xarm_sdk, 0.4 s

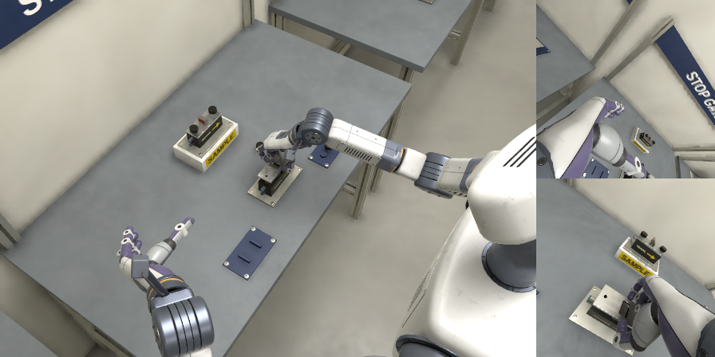R 603 -273 75, -4 9 -100, 100 2 -4, 24, tips 17 20 107, 16 74 108, 7 45 63, -10 43 56, -22 42 51. L 554 182 443, 40 -88 -25, -79 -47 39, 96, tips 15 12 123, 21 -106 124, 4 -106 125, -13 -107 122, -28 -104 102. Camera 168 422 1175, 32 -48 -82, -84 -55 0
right.set_servo_cartesian([603.3, -273.5, 74.6, -177.8, -5.1, 90.9])
right.set_gripper_position(216)
right.move_thumb(16.5, 20.1, 106.9)
right.move_index(16.4, 73.8, 107.6)
right.move_middle(6.6, 45.3, 62.9)
right.move_ring(-10.1, 43.2, 55.6)
right.move_little(-21.9, 42.0, 51.1)
left.set_servo_cartesian([554.2, 181.7, 442.5, 122.2, -62.4, -4.7])
left.set_gripper_position(850)
left.move_thumb(15.0, 12.0, 123.1)
left.move_index(21.1, -105.6, 124.2)
left.move_middle(4.0, -106.2, 125.3)
left.move_ring(-12.6, -106.9, 121.5)
left.move_little(-28.2, -104.4, 102.2)

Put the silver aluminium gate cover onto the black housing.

right.set_servo_cartesian([604.4, -275.3, 60.3, -180.9, -5.1, 90.8])
right.set_gripper_position(83)
right.move_thumb(17.1, 33.8, 102.2)
right.move_index(18.5, 59.8, 102.9)
right.move_middle(6.7, 44.5, 62.7)
right.move_ring(-10.2, 43.5, 55.4)
right.move_little(-21.3, 41.2, 51.4)
left.set_servo_cartesian([553.9, 181.7, 442.5, 122.2, -62.4, -4.7])
